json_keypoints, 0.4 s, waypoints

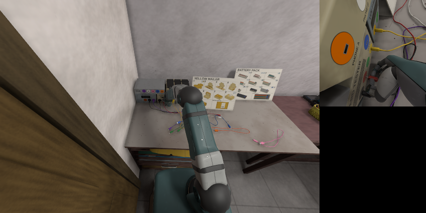R 742 171 32, 59 59 -55, -10 -62 -78, 1, tips 17 35 106, 21 55 108, 7 45 63. Base. Camera 19 176 757, 68 3 -74, 4 -100 0
{"arm": {"points": [671.0, 100.0, 98.1, 743.2, 177.1, 40.3, 741.2, 164.2, 24.2], "thumb": [17.2, 34.5, 106.3], "index": [20.5, 55.1, 108.3], "middle": [6.7, 45.5, 62.5]}, "base": [0.0, 0.0, 0.000]}

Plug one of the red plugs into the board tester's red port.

{"arm": {"points": [672.9, 99.0, 99.2, 745.1, 176.5, 41.9, 743.1, 163.4, 25.5], "thumb": [20.0, 50.5, 97.4], "index": [21.8, 41.3, 99.3], "middle": [6.7, 45.4, 62.7]}, "base": [0.4, 0.0, -0.001]}
